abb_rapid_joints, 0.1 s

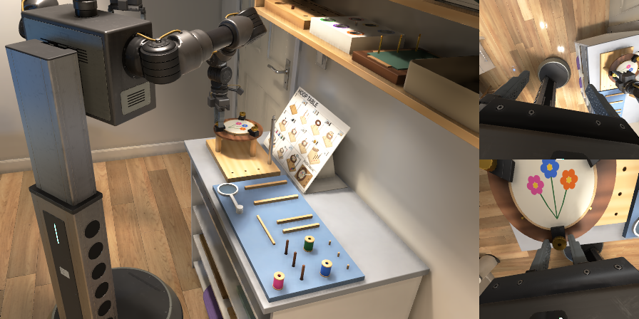R joints 98 10 -131 91 -51 7 -156, 534 -137 161, 0 0 -100, -55 -84 0, 35. L joints 143 31 -117 122 -69 39 -157, 420 221 499, 0 0 -100, 42 -91 0, 110. Torso joints 848. Base. Camera -809 -1058 930, 74 45 -50, 54 -84 5
T_ROB_R: MoveAbsJ [98.5,10.1,-130.6,91.4,-51.0,7.2,-156.0], vmax, fine, tool0;
T_ROB_R: g_MoveTo 34.7;
T_ROB_L: MoveAbsJ [142.9,31.2,-117.1,122.2,-68.5,38.8,-157.3], vmax, fine, tool0;
T_ROB_L: g_MoveTo 110.0;
Set_torso [847.5];
Set_base [0.0,0.0,0.0];

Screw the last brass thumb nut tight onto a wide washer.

T_ROB_R: MoveAbsJ [98.4,10.1,-130.6,91.3,-51.0,7.3,-156.1], vmax, fine, tool0;
T_ROB_R: g_MoveTo 0.0;
Set_base [0.1,-0.1,0.0];
